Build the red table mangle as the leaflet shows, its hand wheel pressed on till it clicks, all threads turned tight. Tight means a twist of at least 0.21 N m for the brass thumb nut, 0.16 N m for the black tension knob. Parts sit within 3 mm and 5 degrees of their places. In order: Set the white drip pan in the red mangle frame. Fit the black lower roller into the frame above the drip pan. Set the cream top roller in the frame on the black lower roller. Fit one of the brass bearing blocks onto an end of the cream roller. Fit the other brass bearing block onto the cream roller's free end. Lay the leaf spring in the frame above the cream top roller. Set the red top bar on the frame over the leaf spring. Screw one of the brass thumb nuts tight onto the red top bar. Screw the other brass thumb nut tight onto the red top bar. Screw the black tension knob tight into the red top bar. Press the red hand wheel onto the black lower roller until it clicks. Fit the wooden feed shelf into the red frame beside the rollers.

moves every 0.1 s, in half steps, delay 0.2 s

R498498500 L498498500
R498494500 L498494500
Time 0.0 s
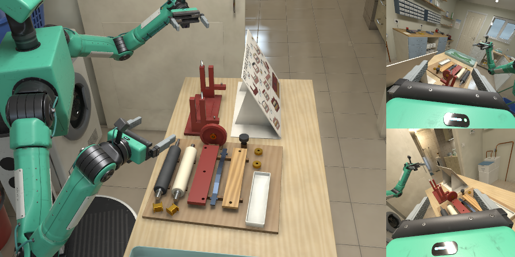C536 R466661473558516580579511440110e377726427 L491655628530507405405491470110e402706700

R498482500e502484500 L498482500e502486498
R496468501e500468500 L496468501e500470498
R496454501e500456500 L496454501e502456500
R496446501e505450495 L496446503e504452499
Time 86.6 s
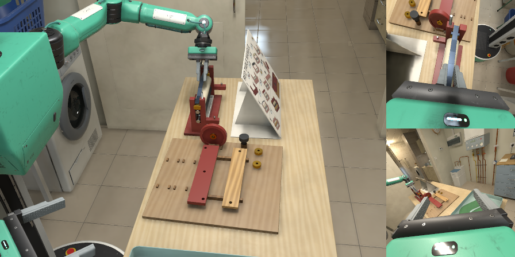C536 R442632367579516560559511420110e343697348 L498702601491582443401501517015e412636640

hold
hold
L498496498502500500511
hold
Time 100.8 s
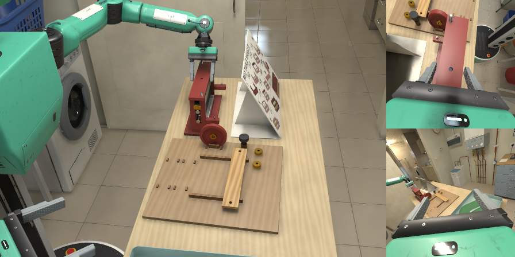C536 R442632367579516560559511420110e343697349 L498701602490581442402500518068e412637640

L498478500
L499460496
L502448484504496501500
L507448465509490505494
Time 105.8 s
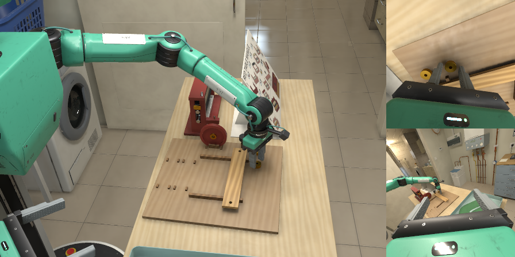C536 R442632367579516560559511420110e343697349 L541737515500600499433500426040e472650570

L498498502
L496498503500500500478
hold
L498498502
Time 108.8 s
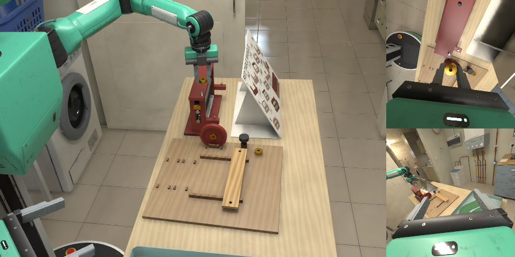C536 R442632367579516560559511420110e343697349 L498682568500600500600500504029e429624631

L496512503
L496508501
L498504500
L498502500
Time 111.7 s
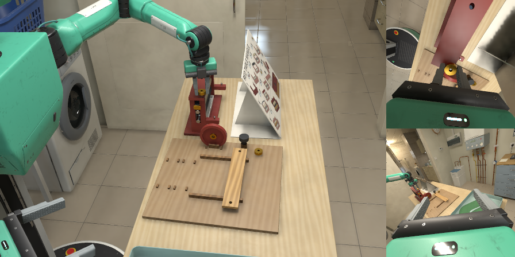C536 R442632367579516560559511420110e344697349 L497696571500600500599500510029e427628633

L496502501500538500500
L496502501500568500500e500496500
L496502501500592500500
L496502501500604500500
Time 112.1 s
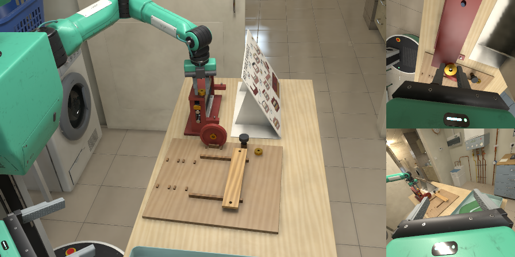C536 R442632367579516560559511420110e344697349 L497696571500600500600500492029e427628633

L496502503500608500500
L496502503500608500500e500500500
L496502503500606500500
L496502503500608500500
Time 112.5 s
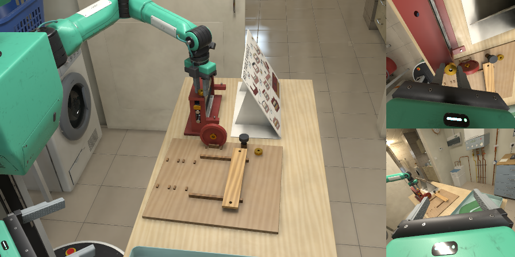C536 R442632367579516560559511420110e344697349 L497696571501600500561499421029e427628633

L496502503500608500500e500500500
L496502503500608500500
L496502503500608500500
L496502503500606500500e500498500
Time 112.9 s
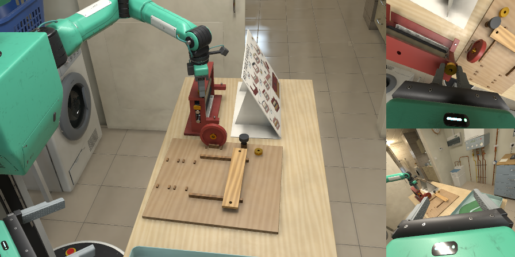C536 R442632367579516560559511420110e344697349 L497696571501600500498500400029e427628633

L496502503500608500500
L496502503500608500500
L496502503500608500500
L496502503500608500500e505496495
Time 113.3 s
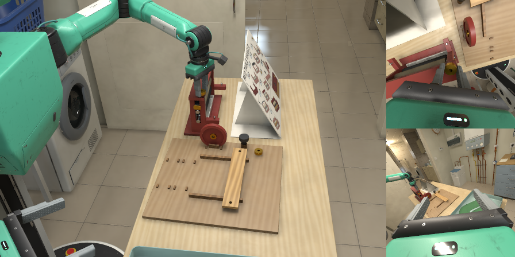C536 R442632367579516560559511420110e343697349 L497696571501600500429500429029e427628633

L496502503502608500500
L496502503502608500500
L496502503500608500500
L498502502500608500500
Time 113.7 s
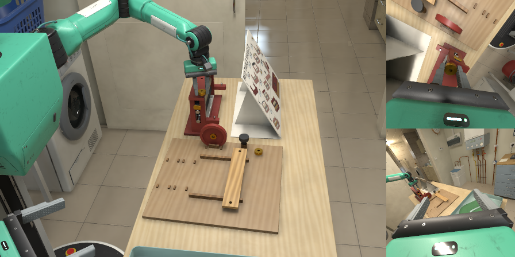C536 R442632367579516560559511420110e344697348 L497696571501600500400501499029e427628633

L498502502500606500500e504496497
L498502502500608500500
L498502502500608500500
L498502502500606500500
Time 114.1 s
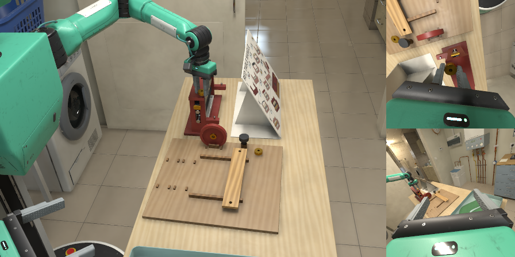C536 R442632367579516560559511420110e344697348 L497696571501600500427501569029e427628633

L498502502502606500500
L498502502502608500500e504496497
L498502502500604500500
L498502502500582500500
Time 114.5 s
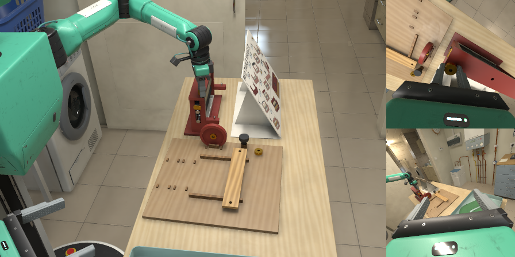C536 R442632367579516560559511420110e344697348 L497697571501600500496500600029e427629633

L498502502502552500511
L498502502500510500500
L498502502500472500500
L498498500500434500500
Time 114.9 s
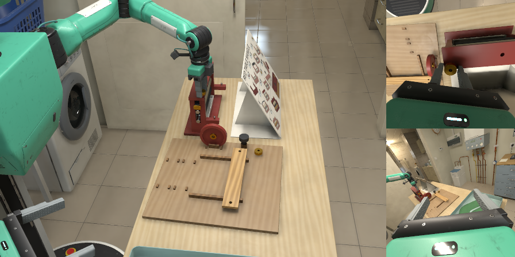C536 R442632367579516560559511420110e344697348 L497697571500600500544500590040e427628632

L496496501500404500500e500494500
L496496501500390500500
L498498500500388500500
L498500500500388500500
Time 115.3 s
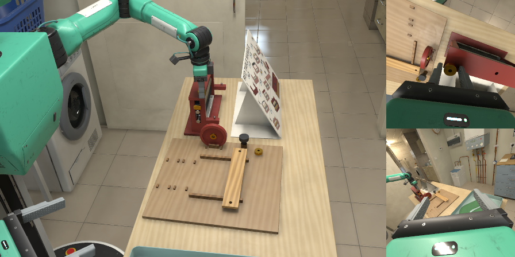C536 R442632367579516560559511420110e344697348 L497697571500600500493500600040e427628633

L498498502500388498500e502496498
L498498502500388498500
L496498501500388500500
L496498501500388500500
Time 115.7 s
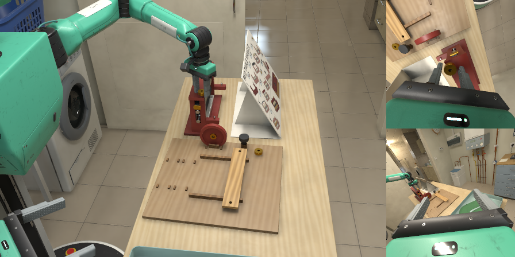C536 R442632367579516560559511420110e344697348 L497697572501600500423501563040e427628633

L498498500500386500500
L498498500500388500500e504494497
L498500500500388500500
L498498498500388498500
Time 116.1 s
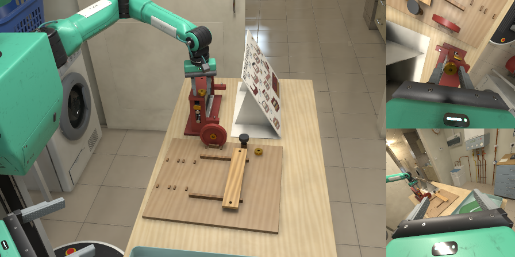C536 R442632367579516560559511420110e344697348 L497697572500600500401500487040e427629633

L496498499500388498500
L496498501500386500500
L498500500500386500500e504496497
L498500500500388500500
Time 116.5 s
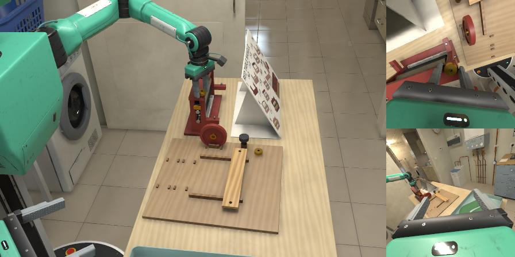C536 R442632367579516560559511420110e344697349 L497697571501600500441500419040e427628633

L498496498500388498500
L498498500500388500500
L498498500500388500500e504496497
L498498500500388500500
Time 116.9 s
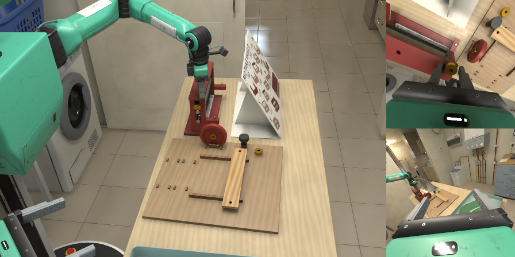C536 R442632367579516560559511420110e344697348 L496697571501600500519500402040e427628633

L498498498500388500500
L498500500500388500500
L500500500500386500500e504496497
L500498500500386500500
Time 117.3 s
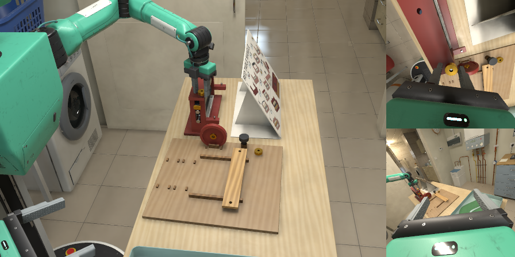C536 R442632367579516560559511420110e344697348 L497697571500600500584500446040e427628633

L498496500500392500500
L498498500500416500500
L498498500500446500500
L498498500500474500500
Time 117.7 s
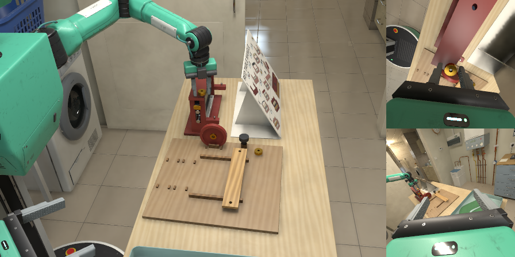C536 R442632367579516560559511420110e344697348 L497697571500600500598500522040e427628633

L498498500500490500500
hold
hold
L498500500500518500478
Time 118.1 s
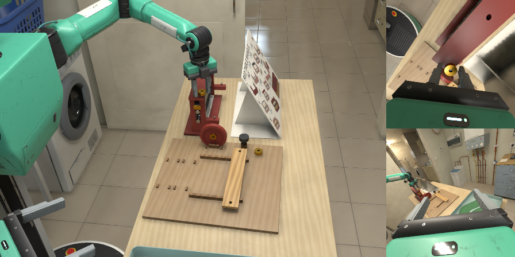C536 R442632367579516560559511420110e344697348 L497697571500600500592500539040e427628633

L498500500500540500500
L498498500500570500500e504494497
L496498501500596500500
L496498501500612500500
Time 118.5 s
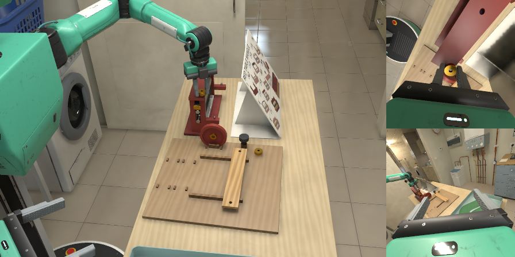C536 R442632367579516560559511420110e344697348 L497697571500600500598500521028e427629632

L496498501500614500500
L496498501500614500500
L496498501500614500500e500494500
L494498501500614500500
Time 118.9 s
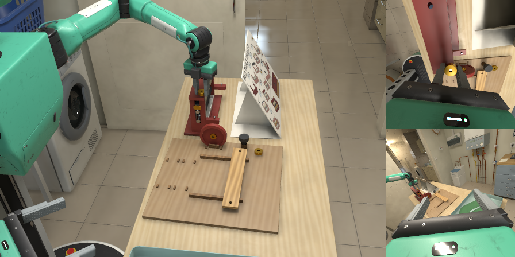C536 R442632367579516560559511420110e344697348 L497697571500600500583500445028e427628633

L494498501500614500500
L494498501500614500500
L494498503500614500500
L494498503500612500500e502494498
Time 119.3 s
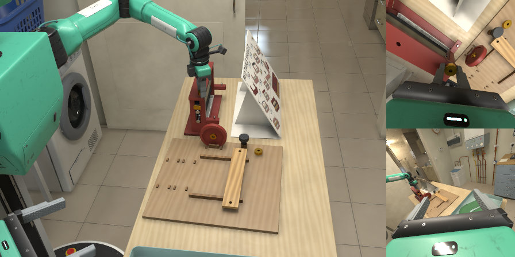C536 R442632367579516560559511420110e344697349 L497697571501600500516500401028e427628633

L494498503500614500500
L494498503500614500500
L496498503500614500500
L497498505500614500500
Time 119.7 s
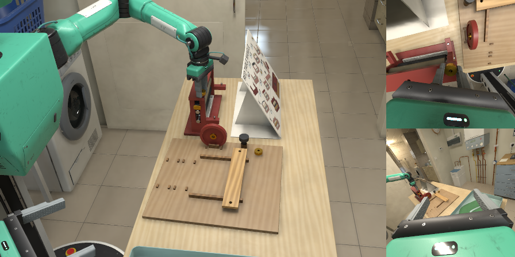C536 R442632367579516560559511420110e344698348 L497697571501600500438500421028e427628633

L497498505502614500500e504496497
L497498505502614500500
L497498505502614500500
L497498505500612500500
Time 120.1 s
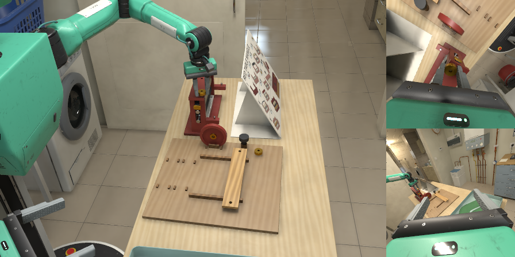C536 R442632367579516560559511420110e344697348 L497697571501600500400501492028e427628633

L499498504500612500500e504496497
L499498504502614500500
L499498504502614500500
L498498502502614500500
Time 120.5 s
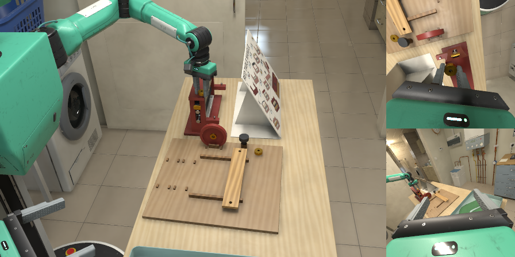C536 R442632367579516560559511420110e344697348 L497697571500600499426501568028e427628633

L498498502500614500500
L498498502500614500500e504498497
L498498502502608500500
L498498502502584500500
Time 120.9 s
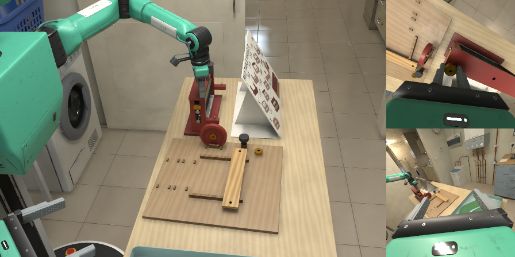C536 R442632367579516560559511420110e343697349 L497697571500600499500501600028e427629633

L498498502500552500512
L498498502500510500500
L498498500502472500500
L498498500502434500500e504496497
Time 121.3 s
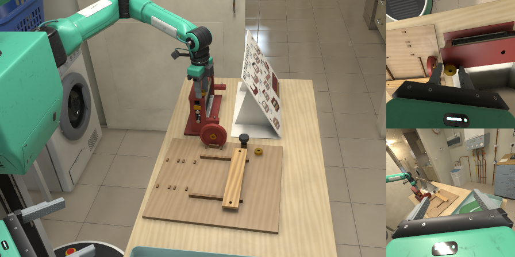C536 R442632367579516560559511420110e343697349 L497697571500600499550501587040e427629633

L498498500500404498500
L498498500500390498500
L498498500500388500500e504496497
L498498502500388500500
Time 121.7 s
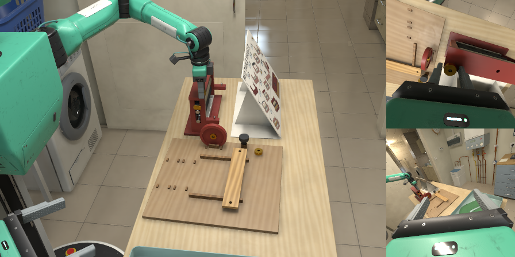C536 R442632367579516560559511420110e344697349 L497697571501600500499500600040e427628633

L498498502500386500500
L496500501500386500500
L498498500500386498500e500498500
L498498500500388498500
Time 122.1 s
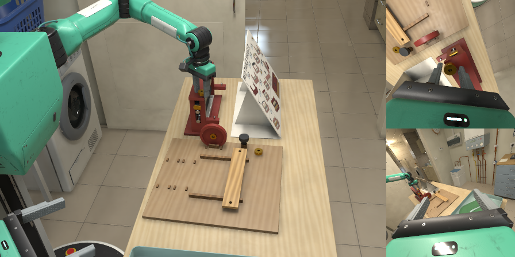C536 R442632367579516560559511420110e344697349 L497697572500600500427500568040e427628633

L496498501500388500500
L496498501498388500500e500498500
L498498500500388498500
L498498500500388498500
